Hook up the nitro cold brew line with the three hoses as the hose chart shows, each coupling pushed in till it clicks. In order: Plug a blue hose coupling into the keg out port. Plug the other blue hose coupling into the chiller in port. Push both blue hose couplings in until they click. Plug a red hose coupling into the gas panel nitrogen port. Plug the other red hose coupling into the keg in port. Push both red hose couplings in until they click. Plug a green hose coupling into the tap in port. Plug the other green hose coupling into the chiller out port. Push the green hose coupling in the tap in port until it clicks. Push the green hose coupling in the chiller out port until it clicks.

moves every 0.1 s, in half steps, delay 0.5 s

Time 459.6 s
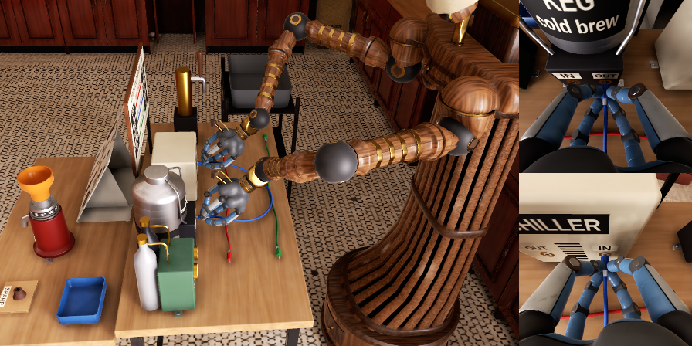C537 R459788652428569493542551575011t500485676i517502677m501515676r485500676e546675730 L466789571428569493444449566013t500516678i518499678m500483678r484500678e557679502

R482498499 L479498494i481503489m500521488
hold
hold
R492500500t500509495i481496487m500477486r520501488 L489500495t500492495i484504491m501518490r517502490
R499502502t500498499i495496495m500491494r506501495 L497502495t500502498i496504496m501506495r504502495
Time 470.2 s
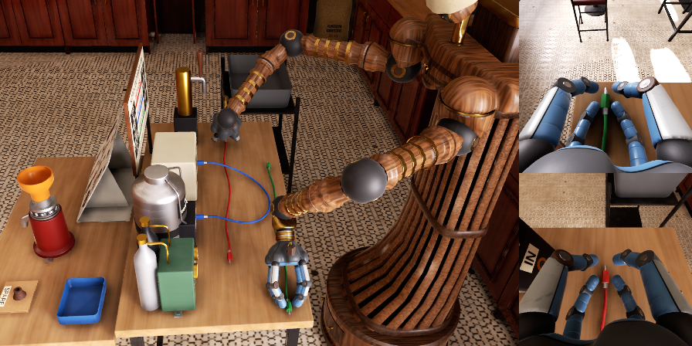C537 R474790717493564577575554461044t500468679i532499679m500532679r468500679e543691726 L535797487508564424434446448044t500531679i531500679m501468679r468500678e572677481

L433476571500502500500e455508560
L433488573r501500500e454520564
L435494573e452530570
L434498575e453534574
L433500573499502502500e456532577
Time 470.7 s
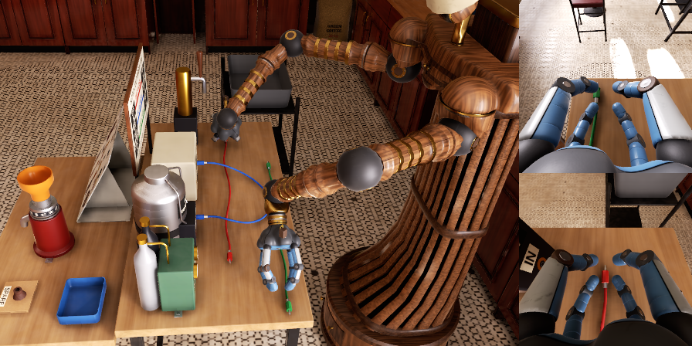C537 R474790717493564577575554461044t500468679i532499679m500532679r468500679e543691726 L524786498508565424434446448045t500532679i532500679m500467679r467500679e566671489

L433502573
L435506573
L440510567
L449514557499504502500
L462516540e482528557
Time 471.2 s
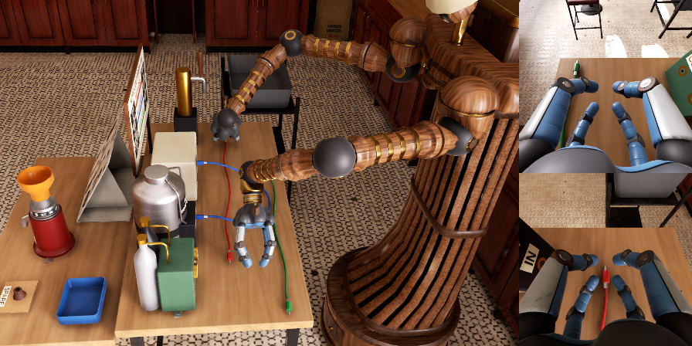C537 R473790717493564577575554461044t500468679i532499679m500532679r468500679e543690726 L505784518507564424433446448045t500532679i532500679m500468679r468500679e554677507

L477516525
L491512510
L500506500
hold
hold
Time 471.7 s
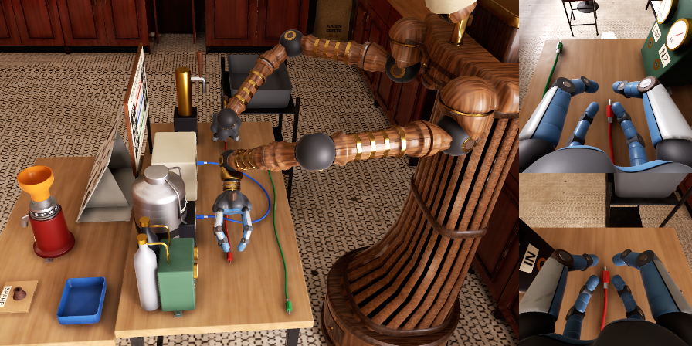C537 R473790717493564576575554461044t500468679i532499679m500532679r468500679e543690726 L489788535507564423433446449045t500532679i532500679m500468679r468500679e547686526

L502500499
hold
hold
L502498499
R502504499 L502506499
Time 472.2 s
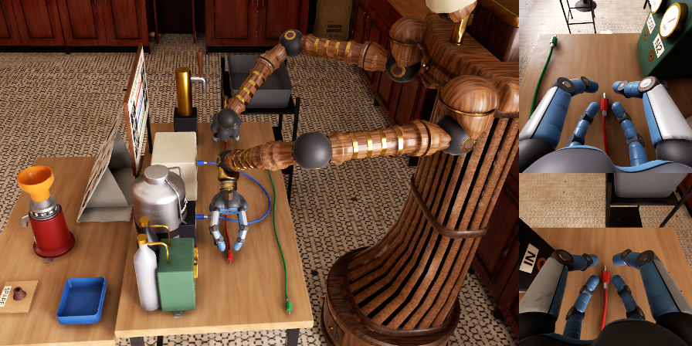C537 R474790717493564576575554461044t500468679i532499679m500532679r468500679e543690726 L487790537506564424433446450045t500532679i532500679m500468679r468500679e546688528

R504518499500502500500 L502520499500498500500
R504528499 L502530501
R502530499 L502534501
R502528499 L502530499
R502522499499500502500 L503522497
R502514499t500506500i494501500m499495500r505501500 L505516497t500495500i494500500m499505500r505500500
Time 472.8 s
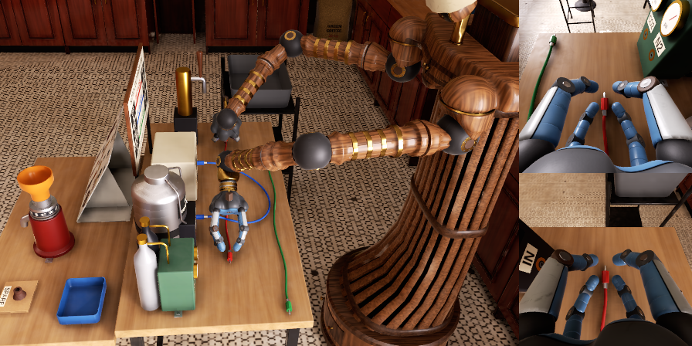C537 R474792717494564576575554461044t500468679i532499679m500532679r468500679e543692726 L487792537506564424433446449045t500532679i532500679m500468679r468500679e546690528

R502512501t500511500i488501500m498490501r509502501 L503514497t500489500i489500500m498509501r509498501
Rt500512500i487500500m497490501r510503501 L501512496t500488500i488500500m498509501r510497501
R502508501t500502499i495500498m497499500r501503500 L501510496t500499499i497500499m497499500r500497500
Rt500502498i494500496m497497497r503503497 Lt500499498i495500497m497502498r502497498
Rt500504496i492500494m496493495r506503495 L503504495t500496497i492500495m496506496r505497496
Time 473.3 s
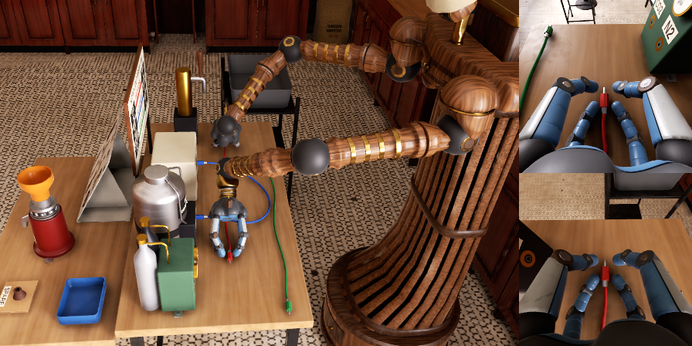C537 R474798716494564576574554460039t500470679i531500679m503528678r472497678e542697724 L487798537506564424433446449039t500530679i531500679m502472677r471503678e546695530

Rr507503496 Lt500494497i491500495m496507496r507497496
R504496501r506504497 L503500495m496506497
R503482497 L502484499e498494506
R503462490e494480490 L502464507e496478507
R504448485 L503448513e498470508
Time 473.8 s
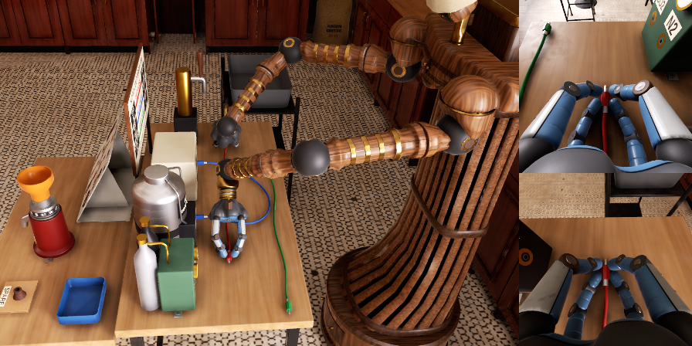C537 R474799716494565576574554460019t500480677i517500676m504519677r481496676e542697724 L487799537506565424433446449021t500521677i518500676m504480676r481504676e546696530

R505440483 L502442515e498472508
R504452485 L503454513e497480510
R503472490 L500474506
R502492494 L501492502
hold
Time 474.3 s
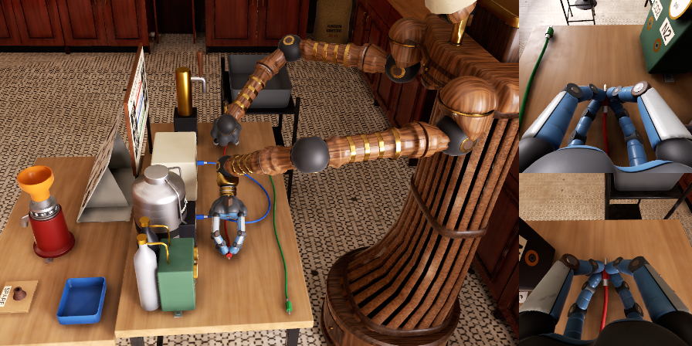C537 R474793715493564576574554460016t500483675i513500673m505519676r481496676e542693725 L487793539506564424433446449016t500517675i513500673m504481676r481504676e546691530

hold
R502496499 L502498499
hold
hold
hold
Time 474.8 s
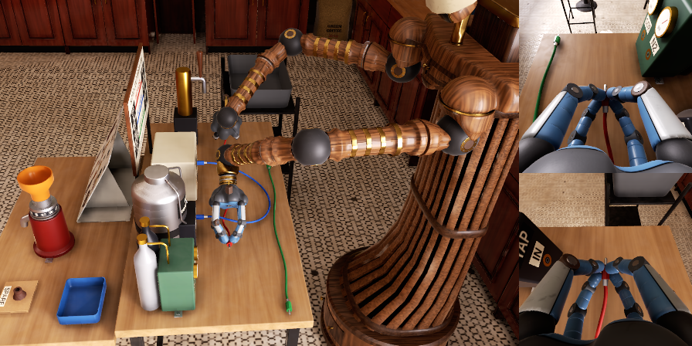C537 R474787713494564576574554460016t500483675i513500673m505519676r481496676e542689725 L487787541506564424433446449016t500517675i513500673m504481676r481505676e546687531

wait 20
R523490500500494500500 L525492499502506501500
R546482500500488500500 L551484497502512501500
R568472500500482500500 L574472495502518501500
R583468498498476499500 L588466497502524501500e517450453
R591464492500472500500 L599464496501528498500e520444458
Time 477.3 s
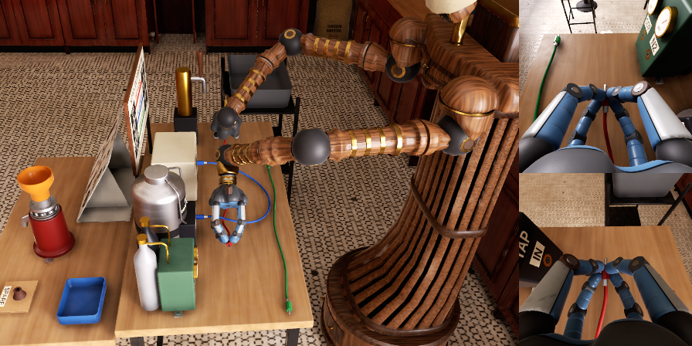C537 R474787713494564576574554460016t500483675i513500673m505519676r481496676e542689724 L487787541506564423433446449016t500517675i513500673m504481676r481505676e545687531

R593462484501470498500 L602462497501530498500e524442459
R590460475501466498500 L597462495501532498500
R584458465502464499500e522448518 L591458494499532498500
R575458454502466501500e509454496 L579458490496532499500
R561460442504466501500 L561460488496534501500
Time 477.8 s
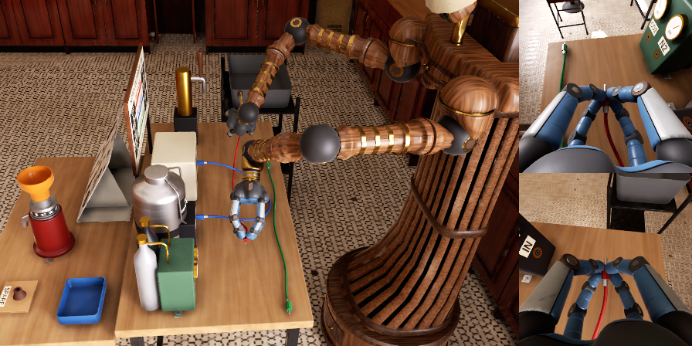C537 R492780712478565573580555476016t500483675i513500673m505519676r481496676e550678738 L506780541490565425425446463016t500517675i513500673m504481676r481505676e551673517

R540462428506466502500 L540464484494534500500
R523462415505466504500 L522464481493534502500e526466474
R511466406505466504500 L505468481495532503500e530484458
R502472399505468504500 L496472478495530503500e534498443
R495476397503470503500 L489478478495528503500e533506439
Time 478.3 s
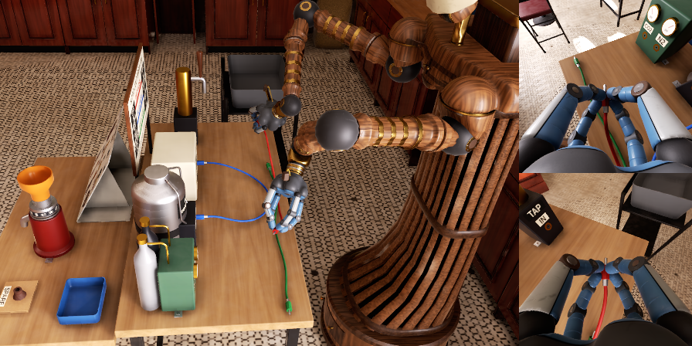C537 R513769702454563563583555505016t500483675i513500673m504519676r481496676e556664742 L528769540466564431417445490016t500517675i512500673m504481676r481505676e558658508

R491480396501472502500 L487484480497526503500e537508440
R488486397501476502500 L482486481497526503500e541510439
R486490399501476502500 L479488480499524502500e546512436
R482492400499478502500 L475492479499522502500e549514434
R480496399500478500500 L473494476499522502500e552518439
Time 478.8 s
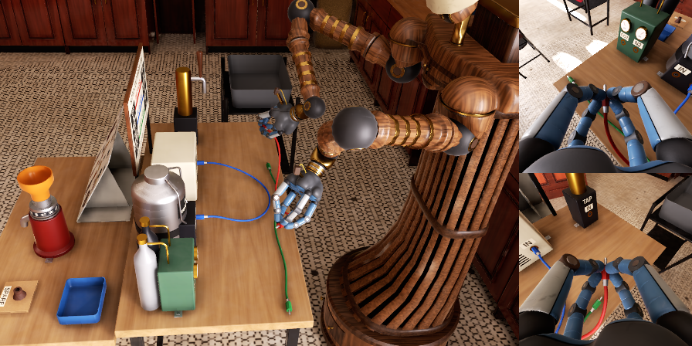C537 R515760676435559548575557533016t500483675i513500673m505519676r481496676e547660727 L528760535445559441420443518016t500517675i512500673m504481676r481505676e567653496

R477498401500478500500 L471498478499520502500e552522437
R475498400498480501500 L469498477501520502500e556526438
R475504400498482499500 L467502477502520501500e556528445
R477504403498482499500 L469504477502518501500e552514454
R477506403498480499500 L468508479502518499500e541502470
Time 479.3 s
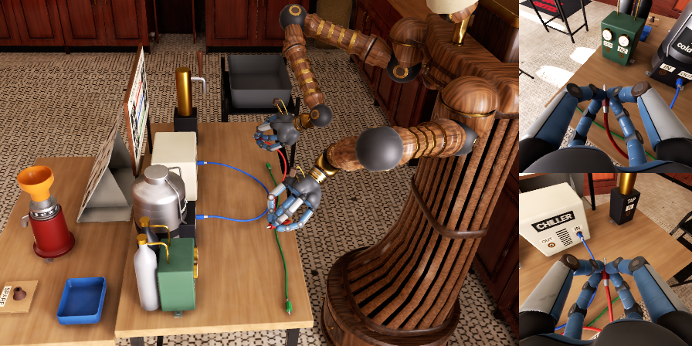C537 R510758646425557533566557549016t500483675i513500673m505519676r481497676e539661707 L521758530433558454426443536016t500517675i513500673m504481676r481505676e580656479

R475510402499482498500 L466508480501518498500e539508469
R474512404497482497500 L466512480502518499500e542526466
R474514404497482497500 L466516478502516499500e537524469
R474516404497484497500 L466516478503516497500e528510481
R472520405497484495500t500501500m494494497r507503497 L464520480503516497500
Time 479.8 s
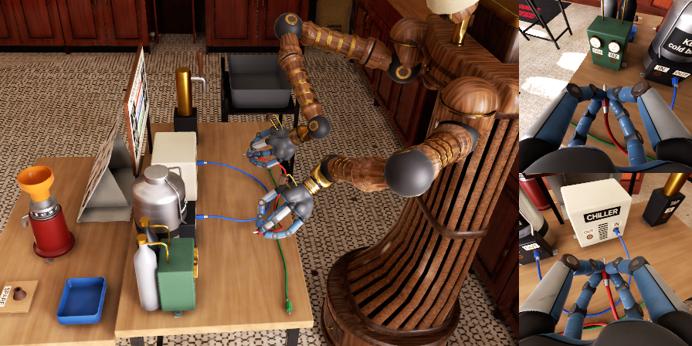C537 R503759618421558519556557560015t500483675i513500673m506518676r481497676e535663689 L512759523426558466433443548016t500517675i513500673m503481676r481505676e593660466

R471524409497484495500 L462522479502516494500
R469526409497484495500i499500500 L462526479502514494500
R466530412497486495500 L460530479502512494500
R463534415498486493500 L456534478502512492500t500499500m497507497r506495497
R455540421498486491500t500501500i499500500e502534453 L450540478503512490500
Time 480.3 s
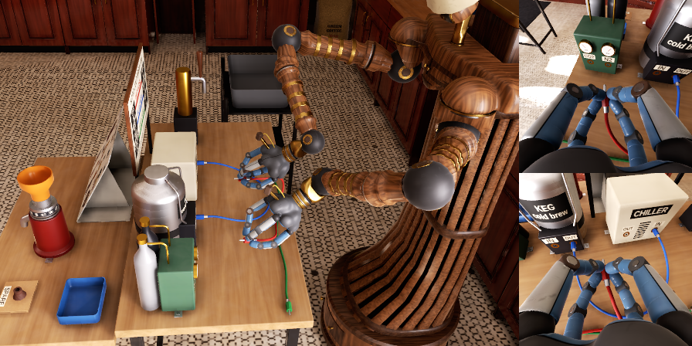C537 R495764589421561507549556567015t500483675i513500673m506518676r481497676e533669673 L502764518424561478440444557017t500517675i513500673m503481676r481505676e602663460

R449546428498488491500 L445546481503512490500
R447548444498490491500m494494497r508503496 L444548485503508490500
R446550463498492491500 L443548489503506490500i499500500r502499500
R453540481498496493500m495493497 L454540494500504492500t500506504i510500506m500491505r491500506
R469528494497498495500 L468528497500502494500t500503504i506500506m500495505r495500506
